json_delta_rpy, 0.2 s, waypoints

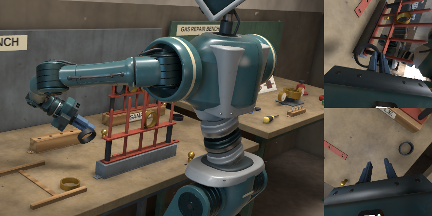R 511 -477 153, 18 18 -97, 70 -71 0, 34. L 398 189 156, -58 -66 -48, -50 -18 85, 8. Base. Camera -728 1134 700, 62 -73 -29, -73 -67 12

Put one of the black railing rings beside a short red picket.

{"right": {"position": {"x": 0.1, "y": 0.2, "z": -0.1}}, "left": {"position": {"x": -5.7, "y": -31.5, "z": 23.6}, "rotation": {"roll": 1.7, "pitch": 13.5, "yaw": 2.3}, "grip": 0.00}, "base": {"forward": -0.1, "left": -0.2, "turn_left": 0.0}}
